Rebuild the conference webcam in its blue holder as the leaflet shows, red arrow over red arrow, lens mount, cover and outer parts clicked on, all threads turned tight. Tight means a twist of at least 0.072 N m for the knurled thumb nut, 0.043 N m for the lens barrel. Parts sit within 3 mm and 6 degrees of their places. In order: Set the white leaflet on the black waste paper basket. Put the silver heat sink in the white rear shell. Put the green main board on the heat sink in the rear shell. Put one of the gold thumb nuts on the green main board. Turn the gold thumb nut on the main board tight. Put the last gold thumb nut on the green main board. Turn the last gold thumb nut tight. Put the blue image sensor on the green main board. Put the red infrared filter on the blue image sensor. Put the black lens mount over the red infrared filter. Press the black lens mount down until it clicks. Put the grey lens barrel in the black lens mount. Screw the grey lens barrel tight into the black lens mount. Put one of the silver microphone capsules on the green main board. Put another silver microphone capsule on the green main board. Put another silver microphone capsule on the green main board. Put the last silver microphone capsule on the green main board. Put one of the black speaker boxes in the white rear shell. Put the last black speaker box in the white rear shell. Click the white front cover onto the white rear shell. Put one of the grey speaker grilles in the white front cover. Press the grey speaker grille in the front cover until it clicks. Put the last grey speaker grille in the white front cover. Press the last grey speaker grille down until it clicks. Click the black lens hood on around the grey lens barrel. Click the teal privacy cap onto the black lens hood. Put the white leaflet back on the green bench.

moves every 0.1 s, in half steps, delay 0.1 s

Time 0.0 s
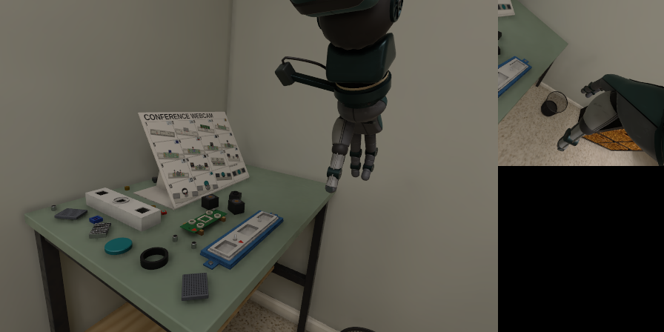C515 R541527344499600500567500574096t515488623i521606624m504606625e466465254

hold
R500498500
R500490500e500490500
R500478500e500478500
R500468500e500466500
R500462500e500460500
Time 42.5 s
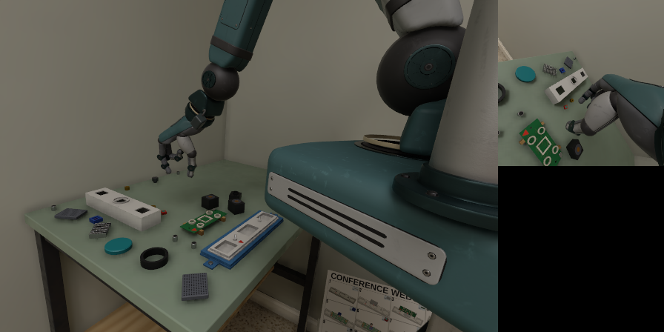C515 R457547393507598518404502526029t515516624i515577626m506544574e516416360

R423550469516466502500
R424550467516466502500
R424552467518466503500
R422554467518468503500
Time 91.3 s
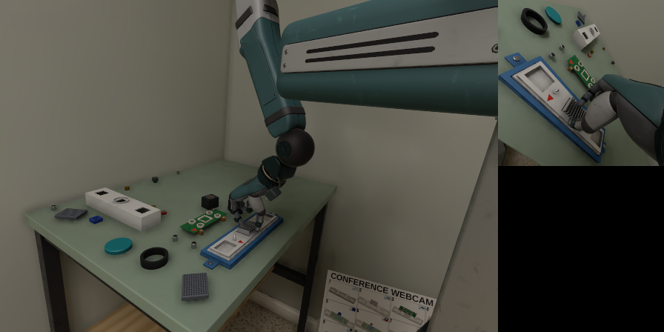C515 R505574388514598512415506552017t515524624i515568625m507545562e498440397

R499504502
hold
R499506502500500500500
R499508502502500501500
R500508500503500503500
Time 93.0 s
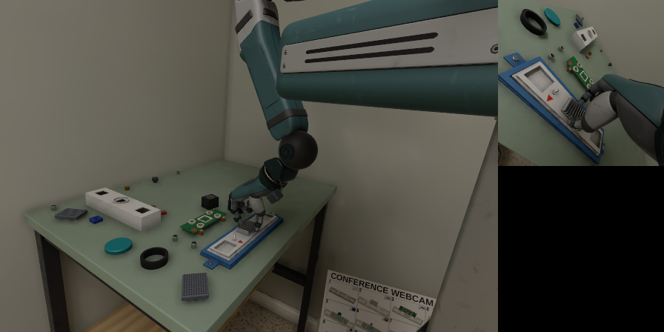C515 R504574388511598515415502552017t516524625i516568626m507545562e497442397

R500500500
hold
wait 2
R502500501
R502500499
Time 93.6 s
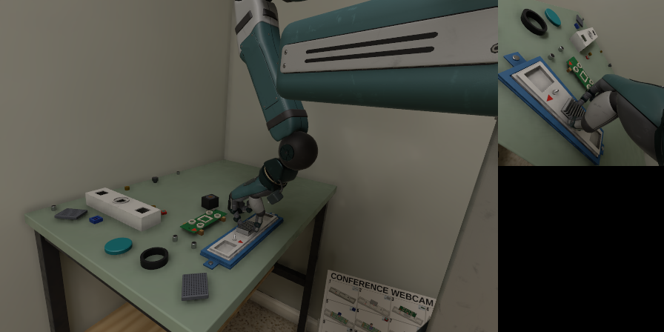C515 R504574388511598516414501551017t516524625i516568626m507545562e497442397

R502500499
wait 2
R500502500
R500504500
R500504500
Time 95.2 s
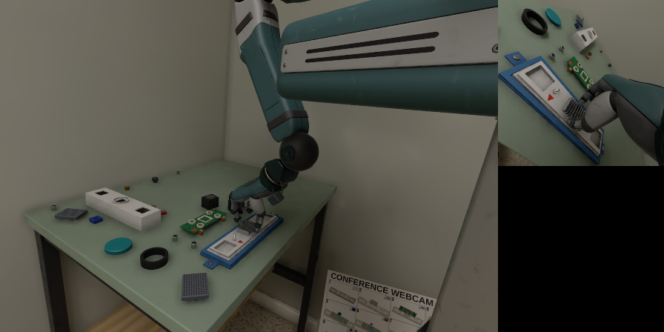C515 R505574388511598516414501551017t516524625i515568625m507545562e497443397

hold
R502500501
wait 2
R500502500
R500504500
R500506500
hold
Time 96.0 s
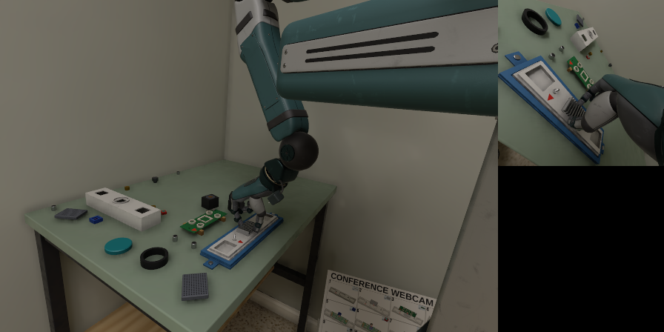C515 R505574388511598516414501551017t516525625i515568626m507545562e497443397

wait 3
Rt500506499i500495499
Rt500499500i500499500
Rt500498500i500502500
Rt500497500i500504500
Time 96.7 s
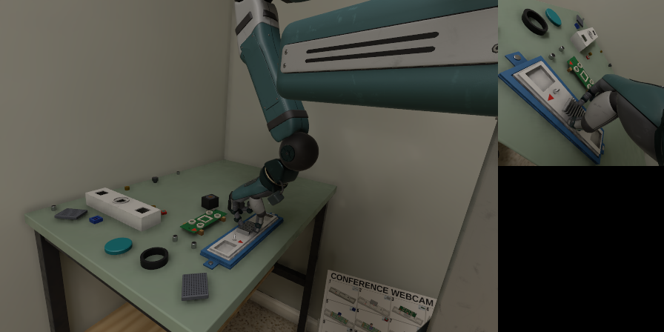C515 R505574388511598516414501551018t515523625i515568625m507545562e497443397

hold
hold
Ri500505501
hold
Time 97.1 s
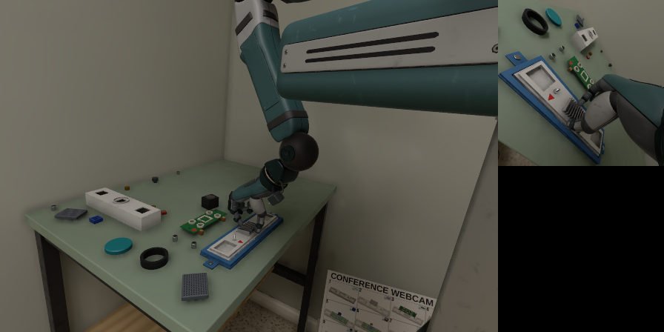C515 R505574388511598516414501551021t515521625i515569625m507545562e497443397

Ri501506501
Ri501506501
Ri501507501
hold
R499506502i500507501
R499500502i500507501
R499488502
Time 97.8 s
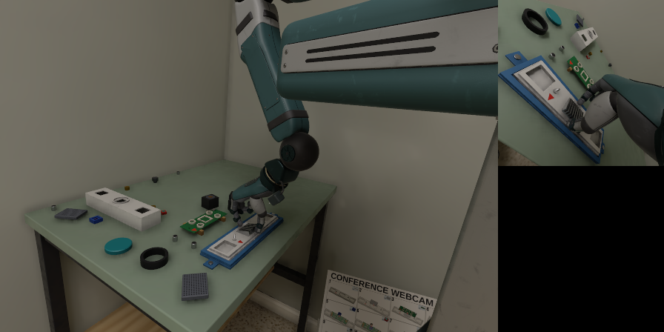C515 R505574388511598516414501551023t515520625i516572625m507545562e497443397

R501482504495500495500i500501500m500499502
R503484505489502489500i499497500m500499506
R502490507485502486500i500496500
R502492509485502486500m500500506
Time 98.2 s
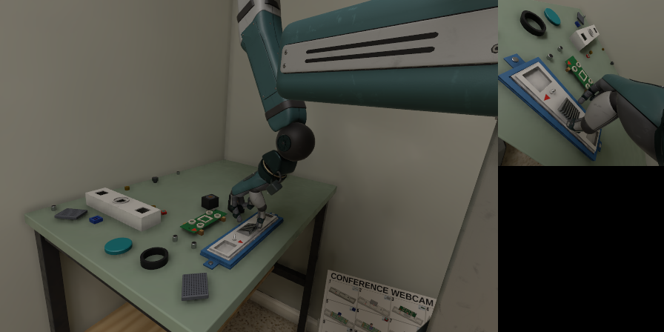C515 R505571388516598511415509552024t515520625i515575626m507544566e498437397

R502494509487502486500t500501500m499500506
R500496506490502491500m499500505
R501498504495502495500m500500504
Rm500500502
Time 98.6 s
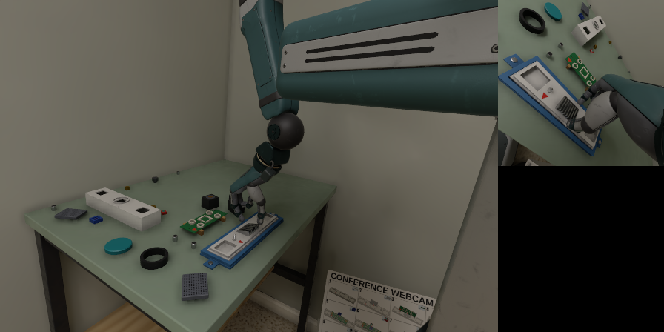C515 R506570390525597502417520552023t515521625i516573626m506544573e501429396

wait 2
R501500498500500500500t499499500i499501500
Rt500492501i499509501
R500500500t500481501i499521500
Rt500472499i500526498
Rt500475497i501523497
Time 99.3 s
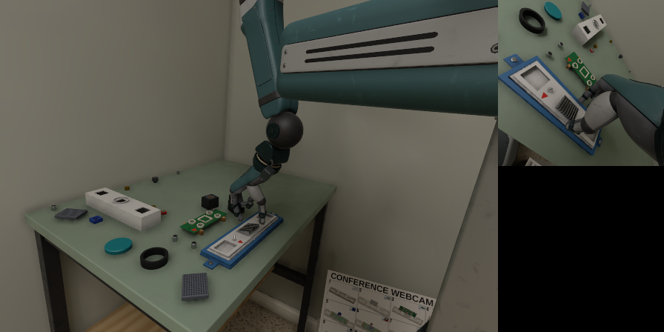C515 R506570389525597502417520552035t515513626i515583627m506544574e501429396

Rt500484497
hold
Ri500501500
hold
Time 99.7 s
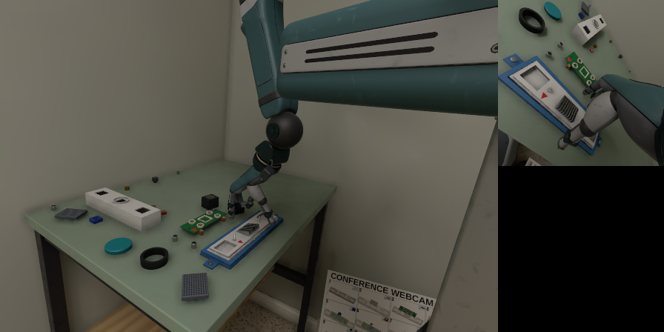C515 R506570390525597502417520552072t515488623i516606624m506544574e501429396

Rt500510502i499490502
Rt500516500i499488501
Rt500515499i500487501
Rt500511494i500493499
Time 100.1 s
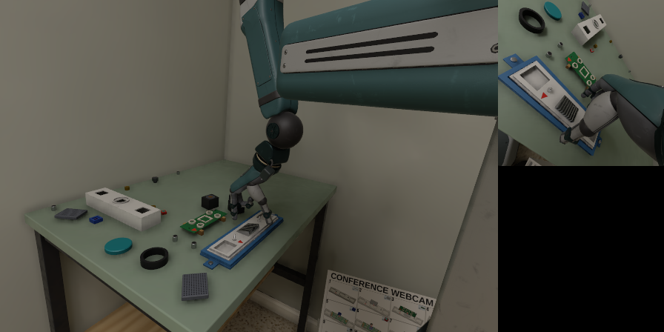C515 R506570390525597502417520552054t515500624i515594626m506544574e501429396

Rt500511487i500491489
Rt500511485i500489484
Rt501510488i501490484
Rt501505494i501498493
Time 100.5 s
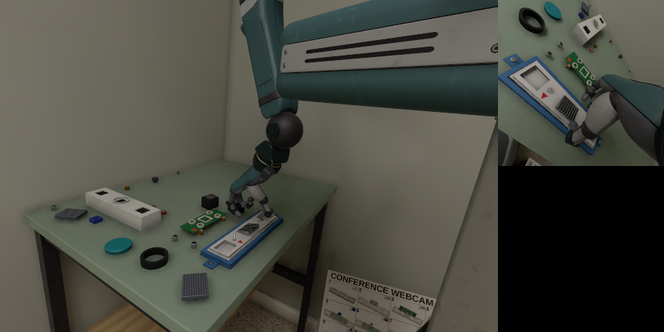C515 R506570390525597502417520552030t516516609i515579611m506544574e501429396

Rt501503498i501497497
Rt500502499i500501500
Rt500504499i500497500m500500498
Rt499500500i500501500m500500501
Rt500501500i500498499m500500499
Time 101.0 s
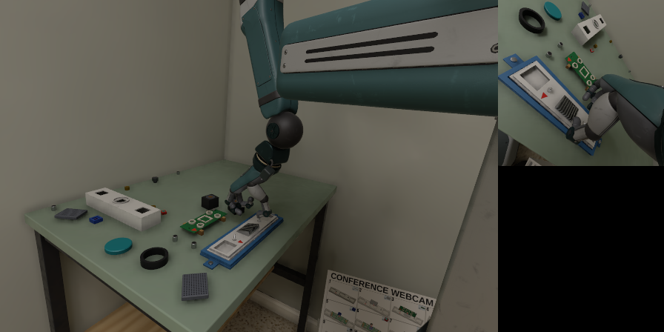C515 R506570390525597502417520552025t517520606i516577609m506544573e501429396

Rt500503499i500497498m500500497
Rt500505499i500495498
Rt500498500i500499500m500500502
hold
Rm500500503
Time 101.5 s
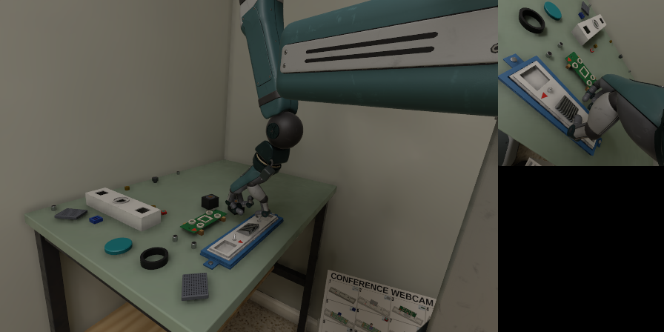C515 R506570390525597502417520552022t516522606i516574607m506543573e501429396

hold
hold
R501512498503500503500
R501522496509500506500
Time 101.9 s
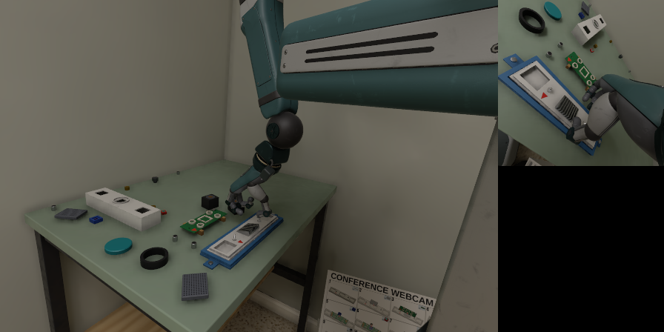C515 R506571389524597503417519552025t516519606i516575608m506544574e501430397

R501524496508498508500
R501522498509500506500
R501518498505500505500
R502516499
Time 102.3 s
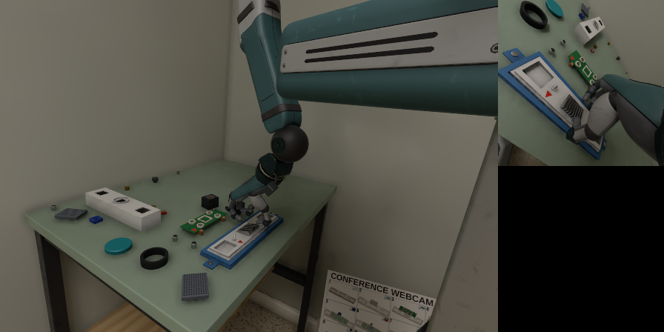C515 R506576389519598508416512552025t516519606i516575608m506544574e499439398

R500514500
R500512500
R500506500
hold
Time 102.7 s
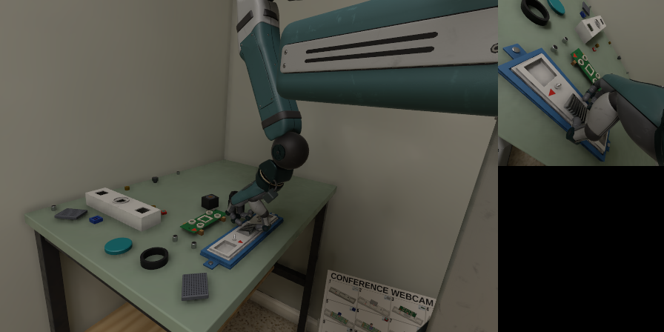C515 R506578389519598508416512552025t516519606i516574607m506544574e499441398

hold
Ri500501500
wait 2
Rt501504500i501496500
hold
Ri500496501
Rt500502500i500496501
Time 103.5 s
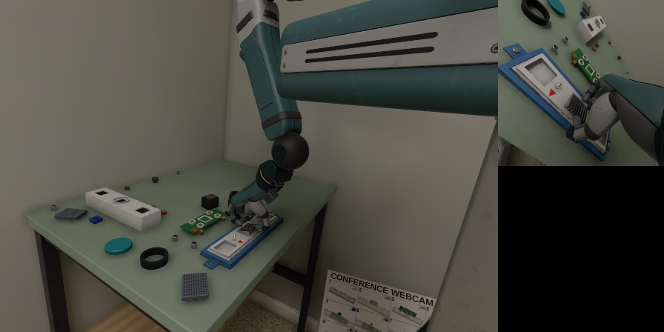C515 R506578389519598508416512552020t517522606i517571607m506544574e499441398

Ri500496501
Rt500503500
Rt500502500i500500499
Rt500501499i500498499m500500499
Rt500502499i501495498m500500497
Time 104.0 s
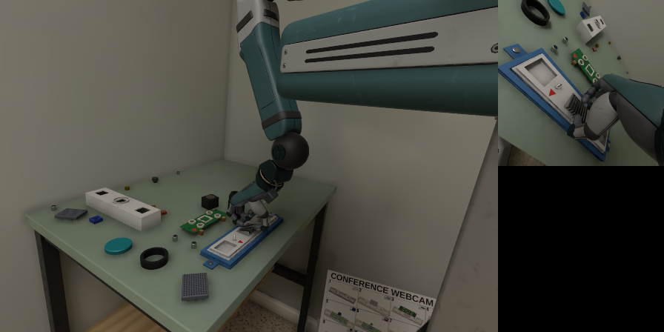C515 R506578389519598508416512552017t517524606i517569608m506544574e499441398

hold
Rt500503499m500500497
Rm500500497
Rm500500497
Rm500500497
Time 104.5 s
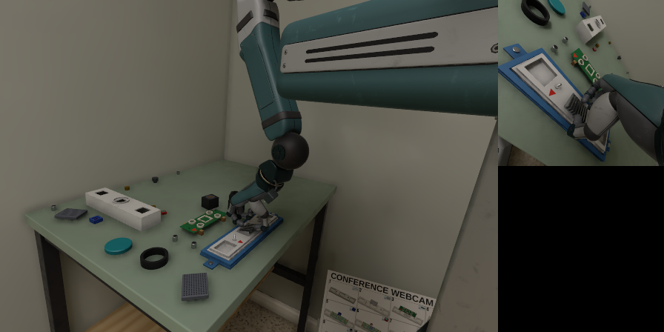C515 R506578389519598508416512552017t517524606i517569608m506544570e499441398

hold
Rt500503499m500500497
R500500500501500502500
R502500501505500503500m500500497
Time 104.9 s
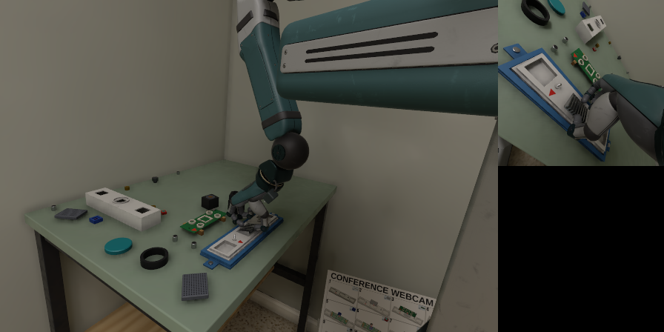C515 R506578389519598508416512552017t517524606i517569608m506544566e499441398

R502498501509500506500
R502498499510500509500i501494498m500501498
R501498498510500509500
R502500499510500509500
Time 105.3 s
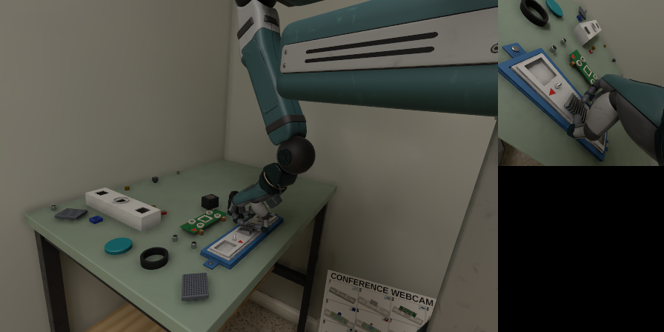C515 R506578389513598515415503553018t517524607i517569608m506544564e499446398

R502500499512500509500
R502498499510500509500
R502498499509500506500
R501500498505500505500
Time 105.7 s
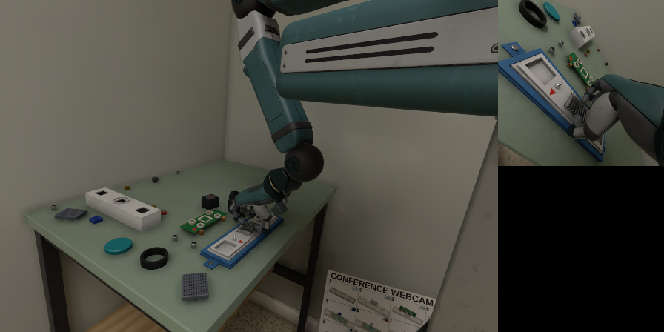C515 R506577389507597521415495553018t517524607i517569608m506545563e499450399

R500500500503500503500
R500500500
hold
hold
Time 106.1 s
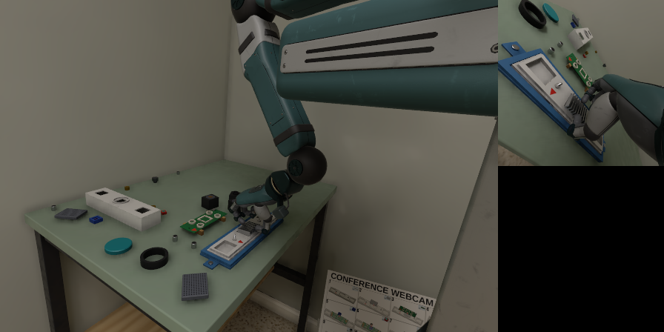C515 R506577389505597523415492552018t517524607i517569608m506545563e498452399

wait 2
R498500501
hold
R497500503
hold
R498500501
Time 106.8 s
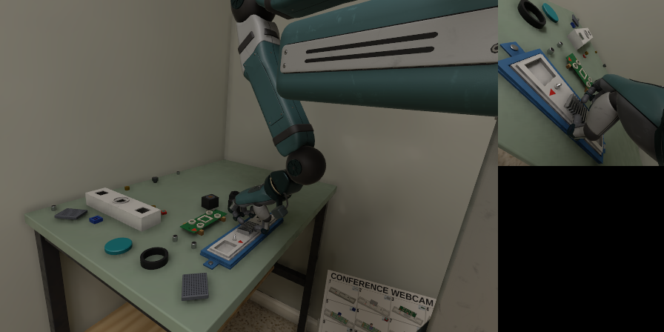C515 R506577390505597523415492552018t517524607i517569608m506545563e498452399

R498500501
hold
R500502500
R500502500501500502500
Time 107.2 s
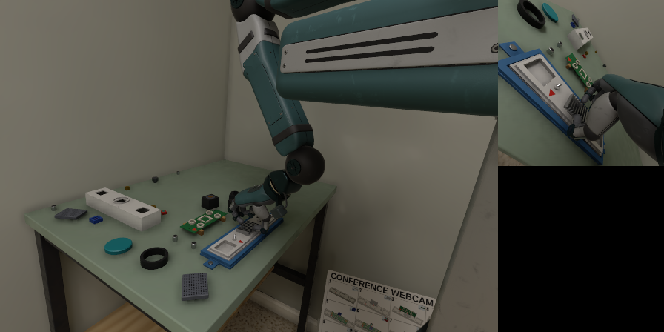C515 R505577390505597523415492552018t517524607i517569608m506545563e498451399

R500502500503500505500
R500502500505500505500
R502502499505500505500
R502502501505500505500
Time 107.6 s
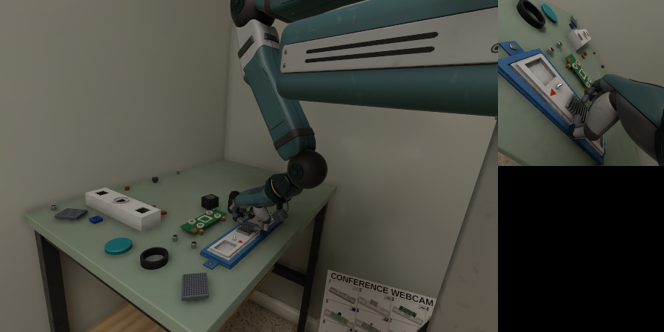C515 R505578390502596526416488552018t517524607i517568608m506545563e498455398

R502502501
hold
R500502500
hold
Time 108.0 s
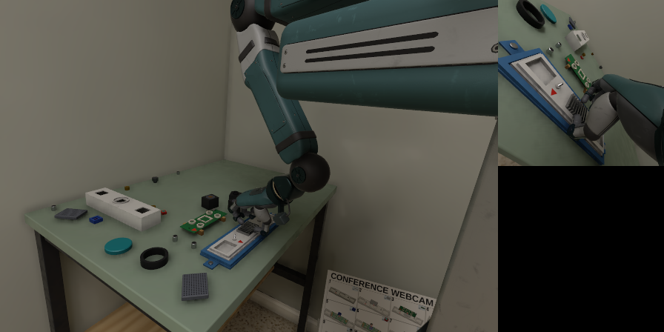C515 R505578390501596527416486552018t517524607i517569608m506545563e498456399

hold
Rt500502499i500497499
Rt501500500i500499500
Rt500498500i500502500
Rt500495500i500504500
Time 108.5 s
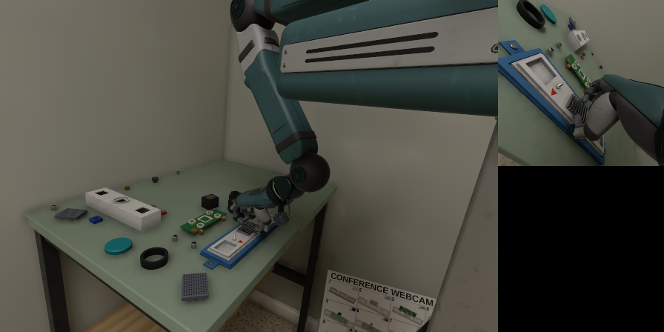C515 R505578390501596527416486552018t517524606i517569608m506545563e498456398

Ri499505500
Rt500496501
Rt500497501i500502500
hold
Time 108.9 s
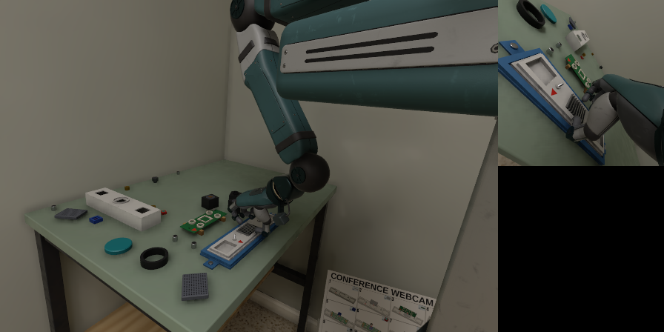C515 R505578390501596527416486552025t517519606i516574608m506545563e498456398

Rt499497501
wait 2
R500486500t500498500
R500474500
R500472500t500501500m500499504
